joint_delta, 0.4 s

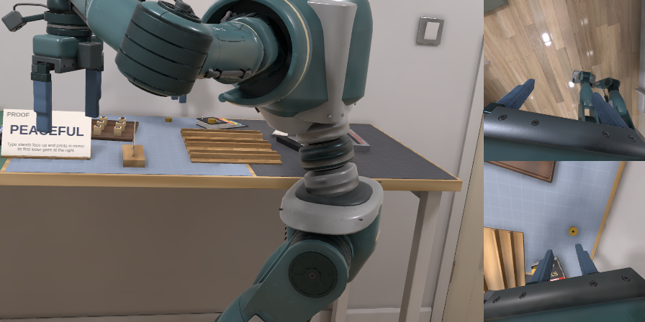R joints 72 58 -66 52 -102 91 -60, 519 -540 900, -1 0 -100, 79 -61 -1, 42. L joints 57 97 -37 133 -74 102 -140, 276 366 1044, 0 0 -100, 0 -100 0, 110. Torso joints 383. Base. Camera -255 1132 1264, 30 -91 -29, -94 -34 8

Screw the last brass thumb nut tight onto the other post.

R521429482375487472188500
